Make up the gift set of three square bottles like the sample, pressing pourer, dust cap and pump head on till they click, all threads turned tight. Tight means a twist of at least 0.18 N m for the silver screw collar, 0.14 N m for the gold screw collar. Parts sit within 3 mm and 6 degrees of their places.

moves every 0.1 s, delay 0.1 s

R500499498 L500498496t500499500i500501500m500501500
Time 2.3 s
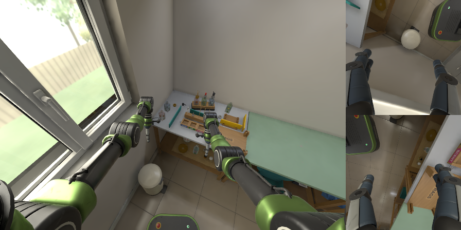C548 R559716371500600500503500600126t500425646i512574647m488574647e557630307 L458698388500600500497500400126t500575645i512426647m488426647e452611324

R505496504506501500500 L500497503504497500500t500491500i500509500m500509500
R513490511516503499500 L500496512510492499500t500488500i500512500m500512500
R524480512524506499500 L499495517515484498500t500489500i500511500m500511500
R533469508529508498500 L497494516517476497500t500489500i500511500m500511500
R541458501530510497500 L496492510516468496500t500489500i500511500m500511500
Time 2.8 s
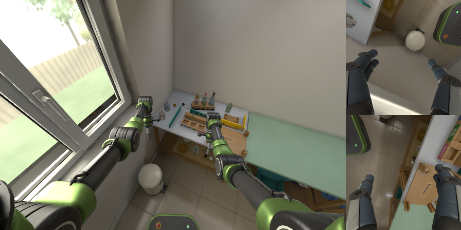C548 R562714374501599512505488599126t500425646i512574647m488574647e559635300 L458697391500600507504507400109t500564646i512438647m488438647e451616321

R545451493529510496500 L494491502512461494500t500489500i500511500m500511500
R547447486527511496500 L494490493508457492500t500489500i500511500m500511500
R548446480525511496500 L493489483503455491500t500489500i500511500m500511500
R547446476523512495500 L492488473498454490500t500489500i500511500m500511500
R547446471520512495500 L491488462494453490500t500489500i500512500m500512500
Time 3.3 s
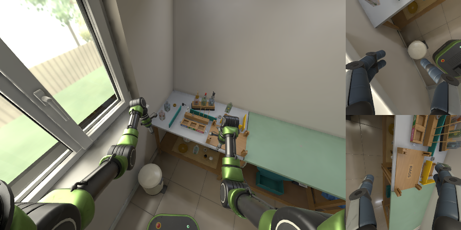C548 R581694373510586550518450585126t500425646i512574647m488574647e562649278 L456693393499597522557519420072t500545646i512456647m488456647e446631309

R546447468518512495500 L489488453490454490500t500489500i500511500m500511500
R545448464516512494500 L487489444487455492500t500492498i500506499m500506499
R544450462515512494500 L486489440486457494500t500498500i500502500m500502500
R543452460514512494500 L486492441486462496500t500492498i500507499m500507499
R542453458514512494500 L488493448488465498500t500481495i500516497m500516497
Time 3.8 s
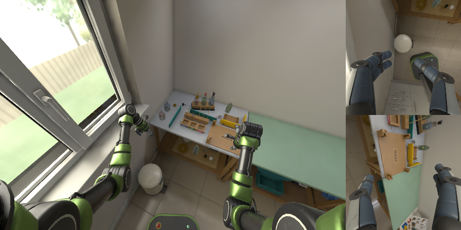C548 R599673361524572566525430567126t500425646i512574647m488574647e563654262 L451689374500600509594503466049t500533645i512467647m488467647e442644291

R542455456513512494500 L489495458492465499500t500500501i500501500m500501500
R541457454512513493500 L490495466496461499500t500507502
R540459453510513493500 L490496470498457500500
R539460455510513493500 L490496471499454500500
R539460459511513493500 L490495471500453500500
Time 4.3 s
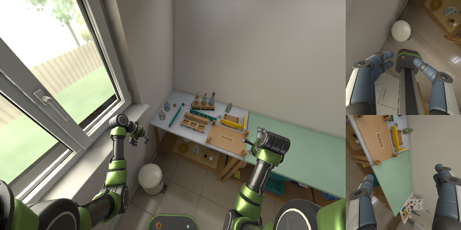C548 R616656344541558571529418550126t500425646i512574647m488574647e561656252 L447687359500600500599500517044t500531645i512470646m488470646e441652274

R540459465513513491500 L490495471500452500500
R542457469515513489500 L490496471501452500500
R545454471516513487500 L490496472501453500500
R546452472517513485500 L491497474501456500500
R547451472517513484500 L492496477500461500500
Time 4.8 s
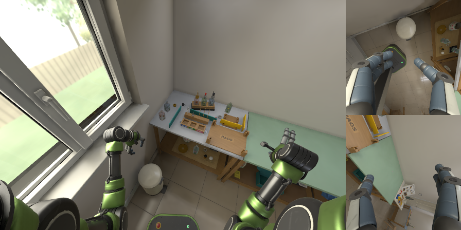C548 R633639332559538571524408529126t500425646i512574647m488574647e560656247 L443686348500600500569500573045t500532645i512470646m488470646e444656256

R547450472517513484500 L493497481500468500500
R547451473516513484500 L495498486500477500500
R544454475514513484500
R539459478512511485500
R531467482510509488500 L500500498500498500500
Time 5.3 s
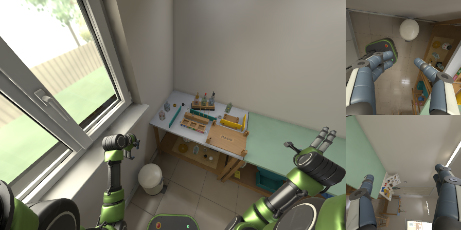C548 R651620322575509565507400506126t500425646i512574647m488574647e561656247 L441685343500600500539500592045t500532645i512470646m488470646e445657245

R522475486507507491500
R512485491
hold
R501497497501501499500
R500499498
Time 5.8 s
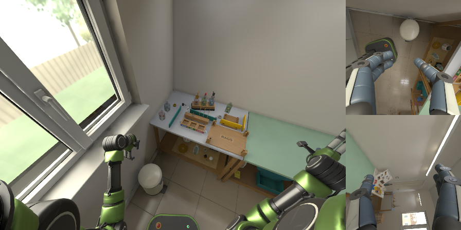C548 R658612318580497560498400498126t500425646i512574647m488574647e563656248 L441685342500600500538500593045t500532645i512470646m488470646e445657245

L499499499
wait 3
R499499498 L499499498
hold
hold
R499499498
hold
hold
B501499498
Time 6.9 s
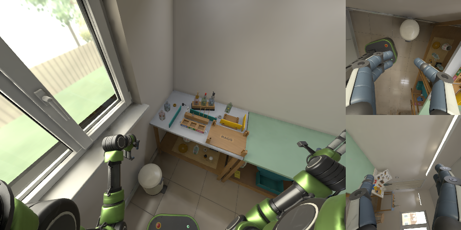C548 R659612318580497559498400498126t500425646i512574647m488574647e563656247 L441685342500600500538500593045t500532645i512470646m488470646e445657245

B507495488
B515487472
B524479455
R506503504500500500500 B531473443
B536469434
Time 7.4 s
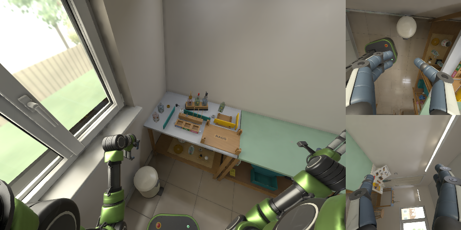C548 R659611318580496559497400497126t500425646i512574647m488574647e566656250 L442685343501600500538499593045t500532645i512470646m488470646e448657247

B538466429
B538466428
B535468433
B530473441
B523479454
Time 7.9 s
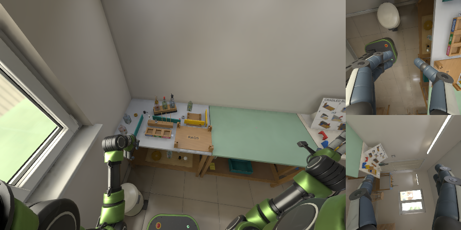C548 R658613317580497559497400498126t500425646i512574647m488574647e562656246 L441685341500600500538500593045t500532645i512470646m488470646e445657243

B516486469
R495497497 B508494486
B506499497
B511501501
B522500501
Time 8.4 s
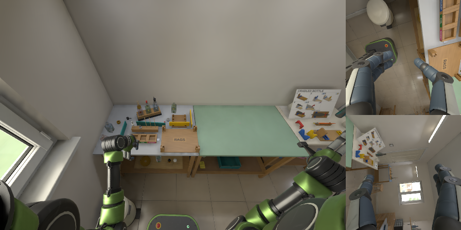C548 R658613317580497559497400498126t500425646i512574647m488574647e560656246 L440685341500600500538500593045t500532645i512470646m488470646e443657243

B533500500
B542500501
B549500501
B553500501
B557500501
